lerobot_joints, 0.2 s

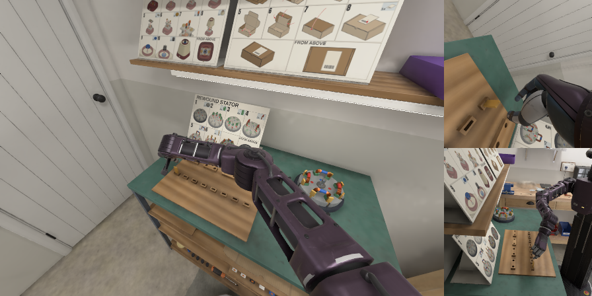R joints 81 -3 -89 60 48 -54 11, 629 141 965, 38 -27 -89, 57 82 0, 13, tips 12 22 105, 12 57 106, 5 36 62, -8 34 55, -18 33 50. Torso joints 687. Base. Head -7 39. Camera 136 -12 1418, 77 -10 -63, -13 -99 0
{"j1.pos": 81.0, "j2.pos": -2.9, "j3.pos": -89.4, "j4.pos": 60.3, "j5.pos": 47.8, "j6.pos": -54.3, "j7.pos": 10.8, "grip.pos": 16, "thumb_x.pos": 12.4, "thumb_y.pos": 21.6, "thumb_z.pos": 104.5, "index_x.pos": 12.4, "index_y.pos": 57.4, "index_z.pos": 105.5, "middle_x.pos": 5.2, "middle_y.pos": 36.4, "middle_z.pos": 62.3, "ring_x.pos": -8.2, "ring_y.pos": 33.6, "ring_z.pos": 55.2, "little_x.pos": -17.7, "little_y.pos": 32.6, "little_z.pos": 49.8, "t1.pos": 686.6, "forward.pos": 0.0, "left.pos": 0.0, "turn_left.pos": 0.0, "pan.pos": -7.3, "tilt.pos": 39.3}

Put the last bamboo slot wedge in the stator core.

{"j1.pos": 78.9, "j2.pos": -3.7, "j3.pos": -90.1, "j4.pos": 58.6, "j5.pos": 46.0, "j6.pos": -52.5, "j7.pos": 11.2, "grip.pos": 16, "thumb_x.pos": 12.6, "thumb_y.pos": 21.6, "thumb_z.pos": 104.6, "index_x.pos": 12.2, "index_y.pos": 57.1, "index_z.pos": 105.5, "middle_x.pos": 5.0, "middle_y.pos": 36.5, "middle_z.pos": 62.5, "ring_x.pos": -8.2, "ring_y.pos": 33.6, "ring_z.pos": 55.2, "little_x.pos": -17.5, "little_y.pos": 32.6, "little_z.pos": 49.6, "t1.pos": 686.6, "forward.pos": 0.0, "left.pos": 0.0, "turn_left.pos": 0.0, "pan.pos": -7.1, "tilt.pos": 39.5}
